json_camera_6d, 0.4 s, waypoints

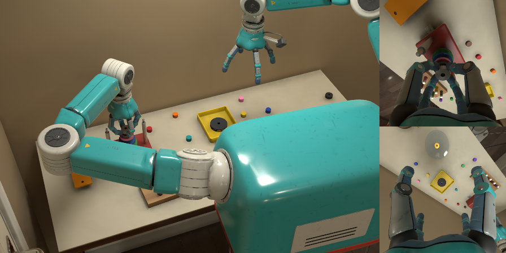R 171 -179 1478, 0 71 71, -97 19 -18, 126, tips 0 -73 123, 72 0 123, 0 72 123, -72 0 123. L -190 8 1525, 1 71 71, -54 -59 60, 22, tips 0 18 122, 17 0 122, 0 -18 122, -18 0 122. Base. Camera 1230, 0 -70 -71
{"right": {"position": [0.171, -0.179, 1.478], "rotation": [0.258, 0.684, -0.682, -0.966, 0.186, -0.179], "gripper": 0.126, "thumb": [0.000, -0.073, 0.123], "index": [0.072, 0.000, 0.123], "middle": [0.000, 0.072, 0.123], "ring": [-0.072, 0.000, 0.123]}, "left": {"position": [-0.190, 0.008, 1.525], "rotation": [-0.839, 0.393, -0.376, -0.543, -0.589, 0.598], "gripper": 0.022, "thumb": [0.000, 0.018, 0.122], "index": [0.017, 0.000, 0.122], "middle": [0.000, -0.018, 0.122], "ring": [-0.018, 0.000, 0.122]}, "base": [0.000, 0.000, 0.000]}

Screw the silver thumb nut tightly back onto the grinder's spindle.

{"right": {"position": [0.171, -0.179, 1.478], "rotation": [0.258, 0.685, -0.681, -0.966, 0.186, -0.179], "gripper": 0.126, "thumb": [0.000, -0.073, 0.123], "index": [0.072, 0.000, 0.123], "middle": [0.000, 0.072, 0.123], "ring": [-0.072, 0.000, 0.123]}, "left": {"position": [-0.191, 0.008, 1.524], "rotation": [-0.932, -0.249, 0.264, 0.363, -0.667, 0.651], "gripper": 0.007, "thumb": [0.000, 0.006, 0.116], "index": [0.001, 0.000, 0.113], "middle": [0.000, 0.001, 0.112], "ring": [-0.001, 0.000, 0.113]}, "base": [0.000, 0.000, 0.000]}
